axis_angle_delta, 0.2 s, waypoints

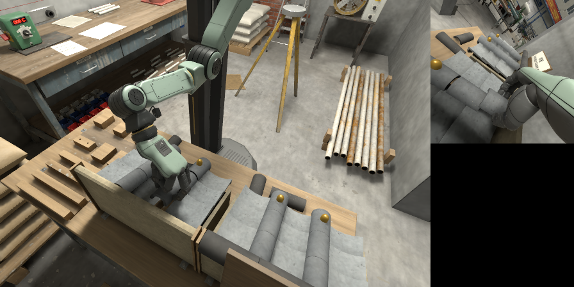R 258 -687 229, 4 -28 -96, 99 13 0, 46, tips 20 22 148, 31 87 150, 8 87 149, -14 52 67. Base. Camera 557 -910 788, -38 58 -72, 81 58 3

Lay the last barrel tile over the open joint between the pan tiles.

position: -0.1 -0.6 0.1; rotation: -0.99 -0.08 0.14 0.3; gripper: 3.1; thumb: 0.2 1.9 -0.4; index: -0.1 -1.1 -0.2; middle: 0.0 -1.0 -0.3; ring: 0.0 0.0 0.0
base: 0.0 0.0 0.0
